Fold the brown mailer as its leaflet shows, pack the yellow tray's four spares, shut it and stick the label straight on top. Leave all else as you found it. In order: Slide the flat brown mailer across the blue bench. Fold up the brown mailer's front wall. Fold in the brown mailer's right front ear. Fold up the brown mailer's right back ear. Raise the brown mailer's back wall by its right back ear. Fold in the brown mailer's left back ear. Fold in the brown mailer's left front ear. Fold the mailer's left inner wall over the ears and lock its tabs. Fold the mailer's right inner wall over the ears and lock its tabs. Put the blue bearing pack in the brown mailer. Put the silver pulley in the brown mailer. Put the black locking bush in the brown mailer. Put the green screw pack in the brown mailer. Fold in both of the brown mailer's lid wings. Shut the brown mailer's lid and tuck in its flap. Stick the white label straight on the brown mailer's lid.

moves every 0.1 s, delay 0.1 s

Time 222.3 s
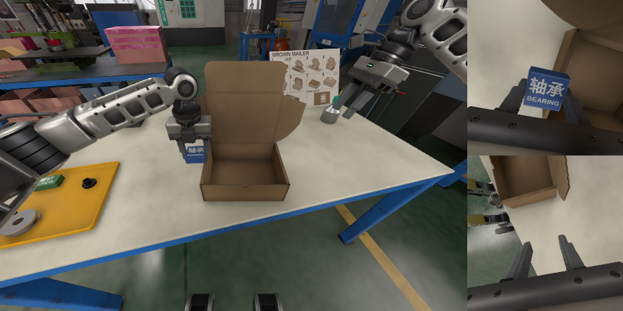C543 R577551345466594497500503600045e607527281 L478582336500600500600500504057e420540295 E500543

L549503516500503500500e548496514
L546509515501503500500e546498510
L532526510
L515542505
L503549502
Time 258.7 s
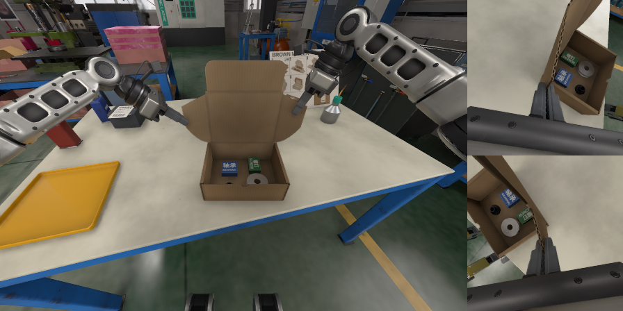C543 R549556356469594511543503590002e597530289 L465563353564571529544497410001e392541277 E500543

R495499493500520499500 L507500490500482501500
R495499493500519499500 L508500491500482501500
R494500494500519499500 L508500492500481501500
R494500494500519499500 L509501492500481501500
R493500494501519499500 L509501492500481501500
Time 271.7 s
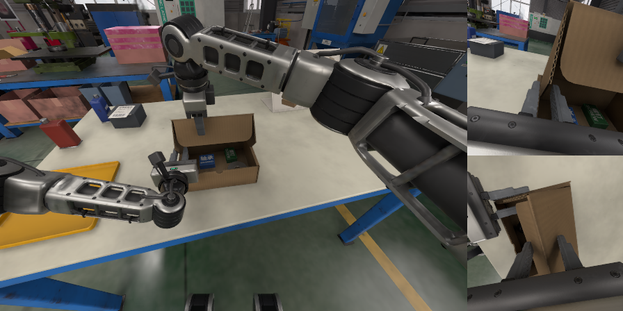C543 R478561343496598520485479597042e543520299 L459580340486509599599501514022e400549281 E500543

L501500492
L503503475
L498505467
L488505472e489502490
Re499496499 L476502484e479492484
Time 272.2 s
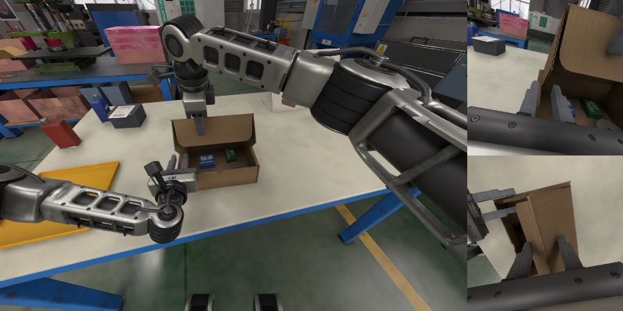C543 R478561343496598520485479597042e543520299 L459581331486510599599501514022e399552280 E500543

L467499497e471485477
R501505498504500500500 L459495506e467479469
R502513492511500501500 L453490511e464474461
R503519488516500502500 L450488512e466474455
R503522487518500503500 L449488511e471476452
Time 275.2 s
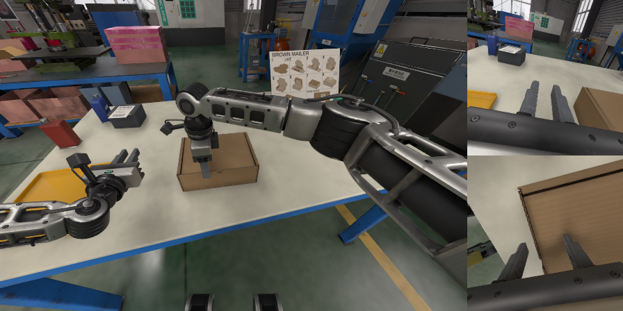C543 R480587327500600500484500599060e547533300 L422576334485511598599505514030e375536249 E500543

R485471520498492508460 L463503510493500517500
R483477525497490510473 L464503510493499517500
R483480523498490510500 L465502509493499518500
R490488514499494507500 L465502509493499518500
L465502509493499517500
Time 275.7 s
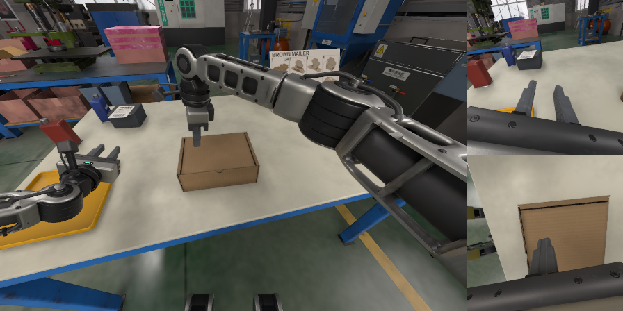C543 R473570338484599494469500595000e538526298 L401578340479518596590542512030e372532238 E500543

R500500501 L466502509493500517500
L467501509493500517500
L466501509494499517500
L467502509494499517500
L467503509493499517500
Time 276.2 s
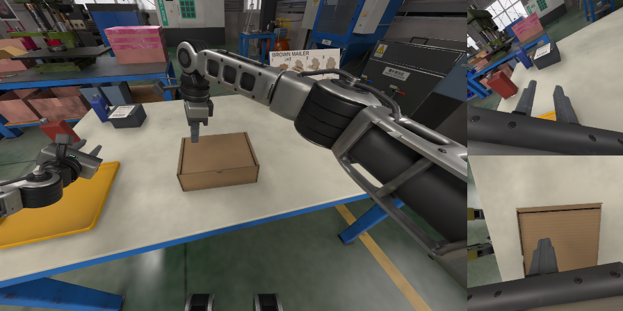C543 R472570338483598494469500595000e538526298 L384578345473522594574567506030e372532236 E500543

L467502509493499517500
L466501509493499517500
L466501509493500517500
L466501509493500517500
L465502509493499517500e501498511
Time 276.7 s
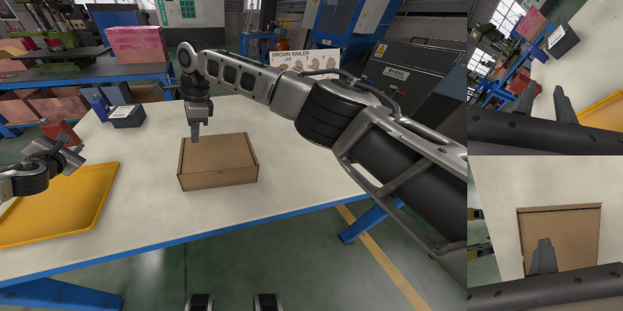C543 R472570339483598495469500595000e538526298 L364579350464523590546589496030e372532239 E500543

L464502509493499518500e501497514
L464501510493499518500
L463501509493499517500
L466501508494499515500
L479501505496500510500
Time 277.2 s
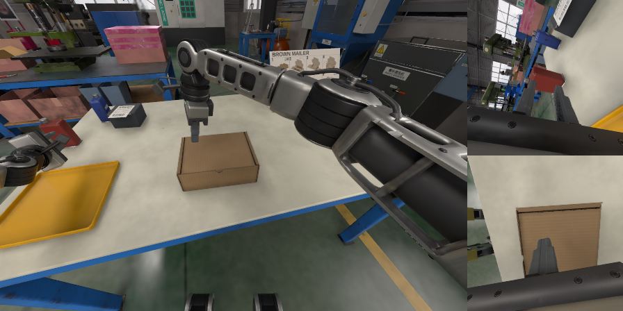C543 R472570339483598495469500595000e538526298 L346580355456522587518597485030e374531245 E500543

L493501502
hold
hold
B504500495
B514500481
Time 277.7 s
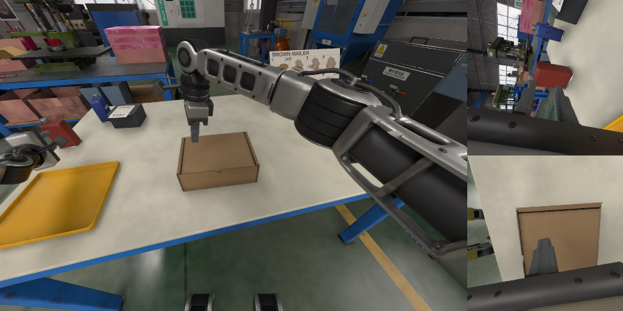C543 R472570339483598495469500595000e539526298 L341580357454521586510598482030e374532249 E500543

L501500502 B527499463
L502501504 B537498450
R502501502 L502500503 B539498448
B532499457
B518500475
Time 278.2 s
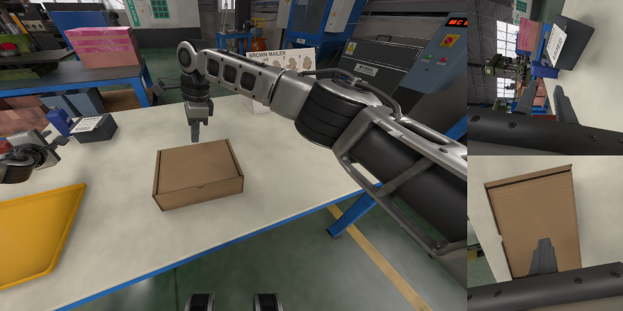C543 R473570339483598495469500595000e538526298 L341580357454521586510598481030e374532248 E500543

R498499498 L498499497
L498499496
hold
L501501500500500500500
hold
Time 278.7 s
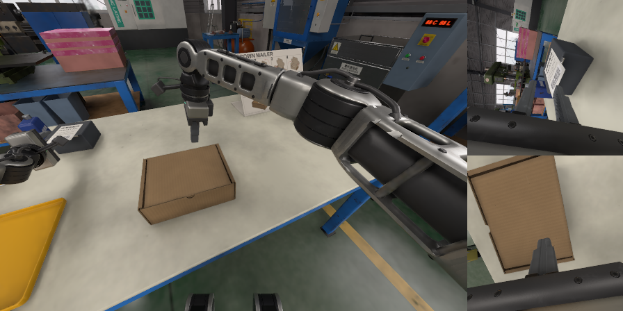C543 R472570339483598494469500595000e538526298 L341580357454521586510598482030e374532248 E500543

L500500500
hold
hold
L493516505504501502500
L486530510508501504500
L487528516509501504500
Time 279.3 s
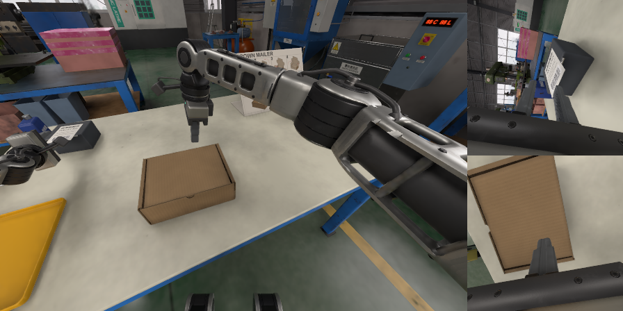C543 R472570339483598495469500595000e538526298 L339582358454518587508598484030e375533250 E500543

L490513519508501504500
L492504517505500503500
L493502514502500501500
L496501508
hold
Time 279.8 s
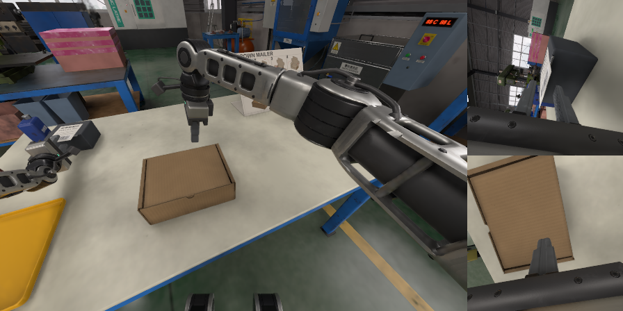C543 R472570339483598495469500595000e538526298 L334590366454505589503600495030e383544264 E500543

hold
L500500500500500500470
hold
hold
hold
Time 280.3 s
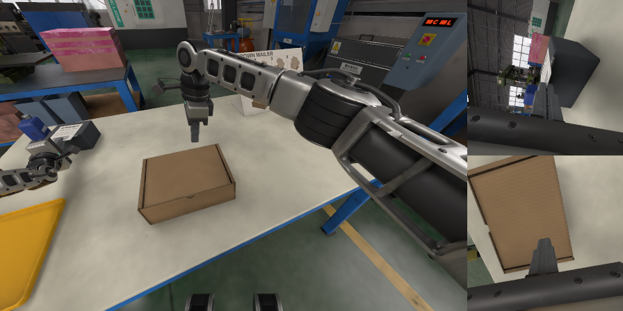C543 R472570339483598495469500595000e538526298 L333590367454505589502600495000e384545265 E500543

hold
L500502500
hold
hold
L501495493
L503486486
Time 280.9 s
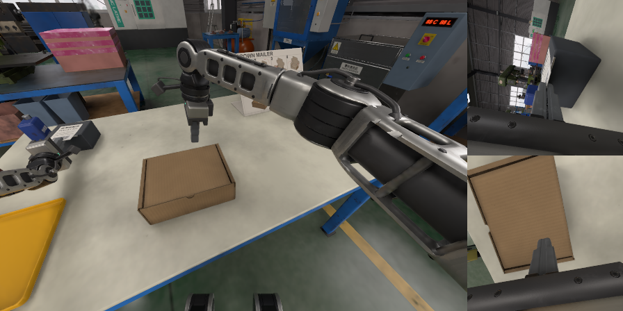C543 R472570339483598495469500595000e538526298 L333590366454505589502600496000e383544264 E500543

L506469479
L510456479
L523460480497499498500
L537470481495499497500
L548482483493500497500
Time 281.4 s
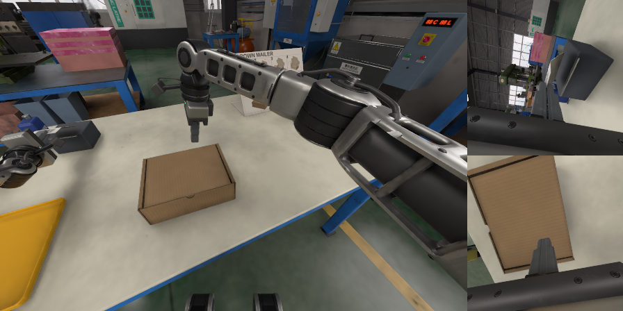C543 R472570339483598494469500595000e538526298 L339574357453508588504600494000e374534247 E500543

L551490485492500496500
L553494486492500496500
L553495485492499496500
L553495485492499496500
L553495485493499496500
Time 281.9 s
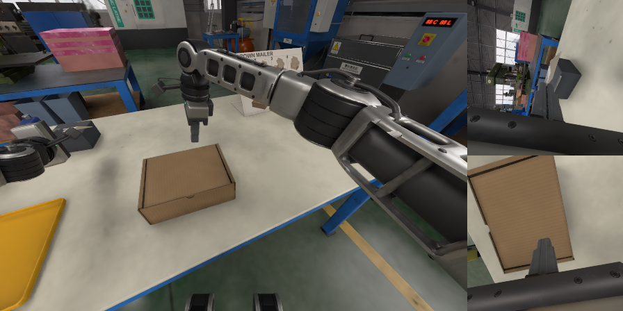C543 R472570339483598494469500595000e538526298 L366568348454523586511597480000e372531236 E500543

Re500500499 L554496486494499496500e502494512
Re500500499 L554497486495499497500e503493519
L554498486496499498500e505495524
Re500501499 L553499485e508495531
L553499485499499499500
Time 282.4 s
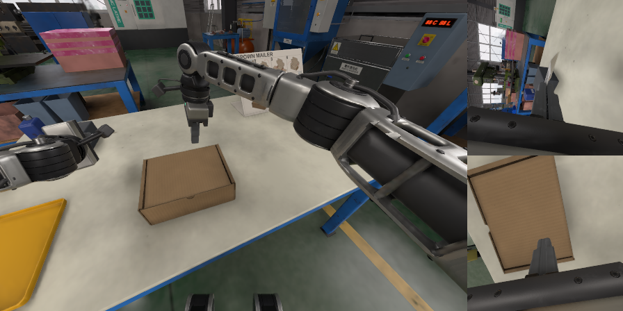C543 R472570339483598494469500595000e538527298 L398567339454535582518593469000e374528247 E500543

L553500486500499500500
L553502486501499501500
L553503486503499502500
L553504486504498502500
Re500501500 L553506487504499502500e551495559
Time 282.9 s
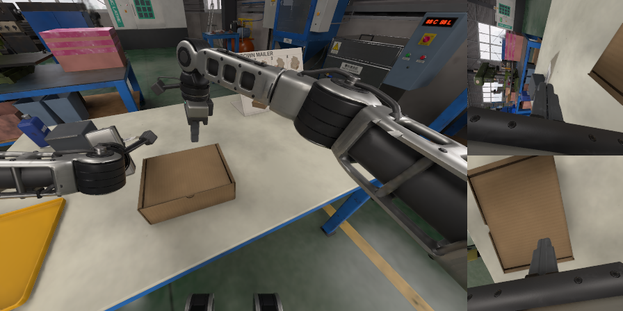C543 R472570339483598495469500595000e538526298 L427567331452533582516595472000e388529273 E500543

L543505490504500502500e560461554
L526501493504499503500e562445540
L516500495503498502500e555455525
L517502495502499501500e550471517
L520502495502500501500e549480513
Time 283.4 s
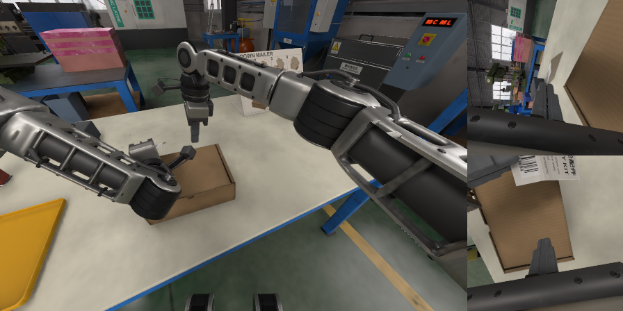C543 R472570339483598494469500595000e538527298 L444569326450525583513597479000e419509293 E500543

L528503492503499502500e563482512
L538504489505499503500e581486509
L547504487506499503500e587493502
L551505486506499503500e585500493
L542505488505499503500e566503489
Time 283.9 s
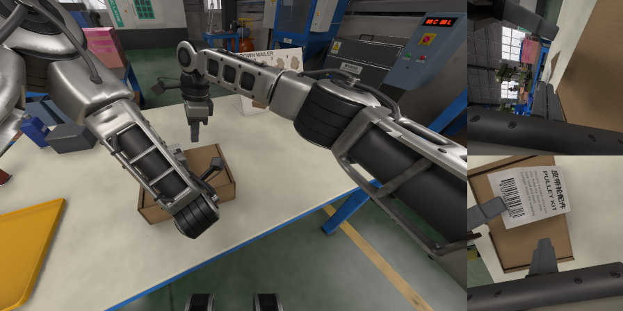C543 R472570339483598494469500595000e538526298 L463570321448515584508599488000e460504295 E500543

L522503493e533503492
hold
hold
hold
R488510496500499500500 L501508498499501499500
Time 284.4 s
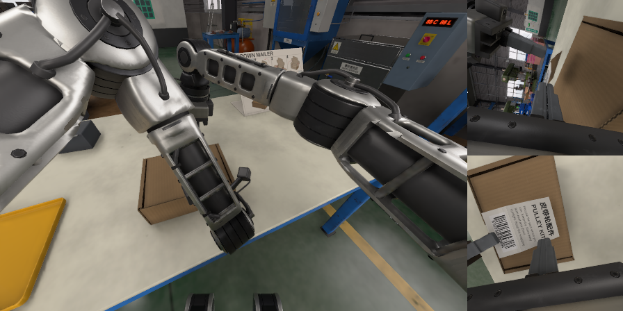C543 R472570339483598494469500595000e538526298 L472571318447511584506599491000e468504293 E500543

R477520492500498500500 L502517495498501499500
R475525492500498500500 L502521494497501499500
R481524494 L502520494497501498500
R489523496500499500500 L502519494497501498500
R495521498 L502518495497500498500
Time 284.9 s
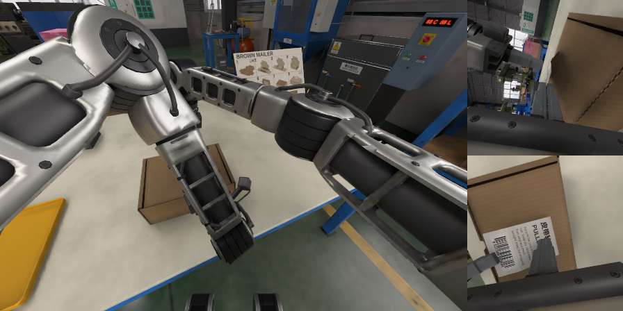C543 R463581335484598494466500594000e528532295 L472580315449516584509599487000e470512295 E500543

R498520500 L501511497
R499519500 L500504499
R500512500
R500509500
hold
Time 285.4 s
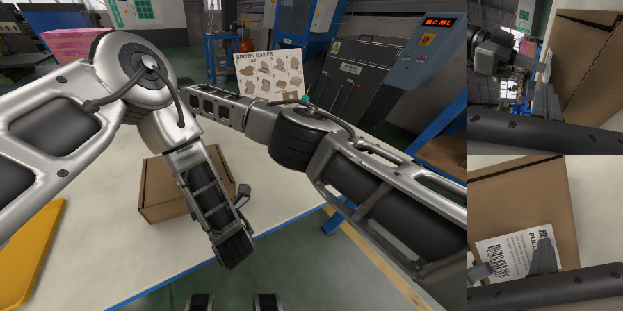C543 R462587335483598494466500594000e528535295 L473584315449518584510598485000e470515296 E500543

hold
L500497500500500500514
L500495500
L500496499
L500497497500500499500
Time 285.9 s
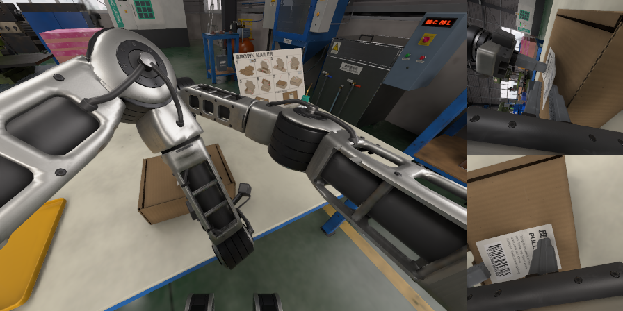C543 R462587335484598494466500594000e528535295 L473583315449518584509598485014e470514295 E500543

L501493485497498497500e502491497
R500507500 L498488474494495496526e500484496
R500499500 L478488480495492496500e487481499
R501491498 L458491493496488496500e477475499
R505490487500500500500e521495508 L453493499497488497500e473475499
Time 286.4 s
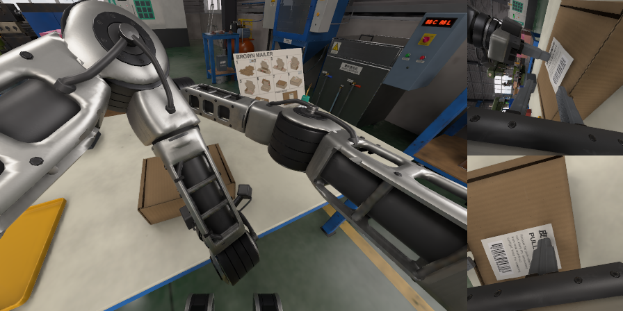C543 R462587335484598494466500594000e528535295 L469578306444525579515597480040e468508294 E500543

R511494474 L458494499497489498500e477477497
R512502471 L460495500497489498500e479477494
R507512482 L455494501497488497500e470477493
R502518494 L449493500497487497500
R500512500 L447493500497487497500e437490495
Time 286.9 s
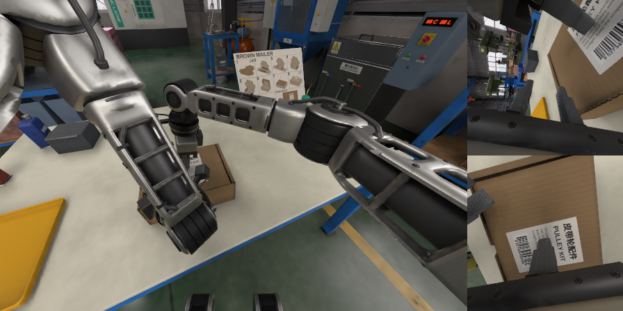C543 R466587325484598494466500594000e540536298 L442575306429533562526594479040e449492291 E500543

R500506500 L449493504497488497500e416504492
R500497500 L451492514497493498500e407513483
R502490494 L454490523498498498500e411517471
R508490477 L456488526e422519463
R513498466 L462488523500500499500e442516463
